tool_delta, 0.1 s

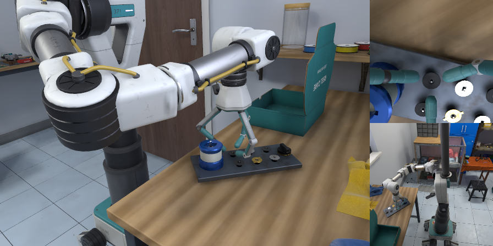R 105 372 612, 0 100 0, 99 0 -11, 34, tips 0 -24 168, 20 11 168, -20 11 168. Camera 379, -2 39 92, 100 6 0

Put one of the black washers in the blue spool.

R501501508500500500501t500500500i499500499m501500499
